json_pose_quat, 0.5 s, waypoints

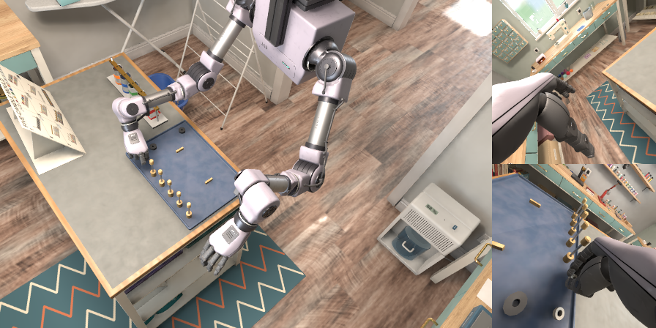R 577 -145 55, 1 0 -100, 17 99 0, 7, tips 15 36 124, 21 54 124, 5 61 125, -12 41 57, -27 38 53. L 592 425 292, 0 0 -100, -100 0 0, 96, tips 15 12 123, 26 -105 124, 5 -106 125, -16 -106 122, -40 -102 103. Base. Camera 843 734 1292, -40 -42 -82, -80 59 9
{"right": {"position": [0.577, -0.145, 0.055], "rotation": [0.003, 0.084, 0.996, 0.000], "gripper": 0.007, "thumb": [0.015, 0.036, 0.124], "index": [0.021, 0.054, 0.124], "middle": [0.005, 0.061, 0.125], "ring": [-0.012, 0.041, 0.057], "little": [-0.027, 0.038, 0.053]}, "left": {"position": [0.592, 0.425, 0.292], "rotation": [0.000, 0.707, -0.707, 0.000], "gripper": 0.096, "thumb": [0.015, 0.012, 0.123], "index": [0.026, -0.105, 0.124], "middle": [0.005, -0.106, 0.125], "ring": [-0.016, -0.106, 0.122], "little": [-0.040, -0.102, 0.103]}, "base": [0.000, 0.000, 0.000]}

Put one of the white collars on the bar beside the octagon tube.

{"right": {"position": [0.570, -0.174, 0.155], "rotation": [-0.001, 0.121, 0.993, 0.001], "gripper": 0.000, "thumb": [0.015, 0.048, 0.120], "index": [0.021, 0.051, 0.124], "middle": [0.005, 0.051, 0.121], "ring": [-0.012, 0.042, 0.056], "little": [-0.027, 0.039, 0.051]}, "left": {"position": [0.592, 0.425, 0.293]}}
